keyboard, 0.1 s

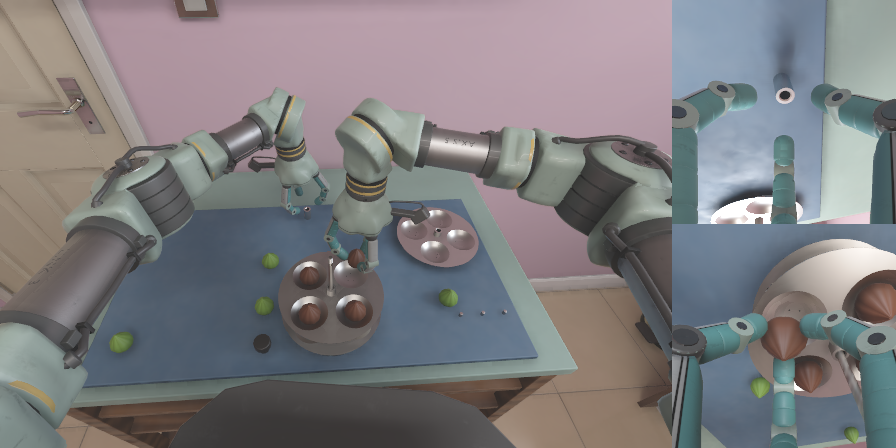R 39 463 366, -3 100 -4, -64 -5 -76, 29, tips 0 -23 146, 19 11 146, -20 11 146. L -76 522 581, 9 99 13, -45 -8 89, 46, tips 0 31 146, 27 -15 146, -27 -16 147. Base. Camera 598, 0 72 69, 100 0 0

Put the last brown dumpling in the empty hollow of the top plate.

R> a1 s1 x15
